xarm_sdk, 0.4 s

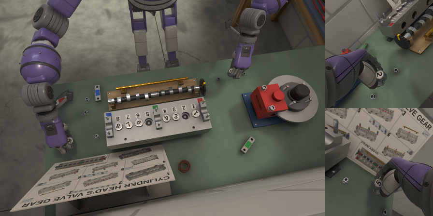R 609 -434 69, 0 0 -100, 100 1 0, 22, tips 15 27 124, 24 64 126, 6 65 125, -10 41 57. L 421 260 65, 0 0 -100, -97 26 0, 22, tips 15 -29 124, 24 -66 125, 6 -65 124, -10 -42 56. Base. Camera 842 -148 868, -35 9 -93, 18 98 3
right.set_servo_cartesian([608.8, -434.5, 68.6, 180.0, 0.1, 90.8])
right.set_gripper_position(195)
right.move_thumb(15.1, 27.3, 124.0)
right.move_index(23.7, 63.8, 125.9)
right.move_middle(5.9, 64.7, 125.2)
right.move_ring(-9.9, 41.0, 57.2)
left.set_servo_cartesian([421.2, 260.4, 64.7, -179.9, 0.1, -104.9])
left.set_gripper_position(196)
left.move_thumb(15.1, -28.5, 123.7)
left.move_index(23.7, -66.2, 125.2)
left.move_middle(6.1, -65.2, 124.5)
left.move_ring(-10.0, -42.1, 56.1)
base.move(0.0, 0.0, 0.0)

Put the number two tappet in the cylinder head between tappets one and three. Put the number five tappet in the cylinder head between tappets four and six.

right.set_servo_cartesian([607.1, -384.8, 153.4, 180.2, 0.0, 93.4])
right.set_gripper_position(64)
right.move_thumb(17.1, 47.9, 117.9)
right.move_index(21.9, 52.1, 122.4)
right.move_middle(5.5, 55.2, 121.7)
right.move_ring(-10.0, 42.7, 55.7)
left.set_servo_cartesian([464.9, 197.8, 129.8, -179.9, 0.0, -104.0])
left.set_gripper_position(63)
left.move_thumb(16.5, -46.6, 118.4)
left.move_index(21.9, -56.7, 122.8)
left.move_middle(5.9, -56.5, 121.2)
left.move_ring(-9.9, -41.8, 56.7)
base.move(-0.1, 0.0, 0.0)
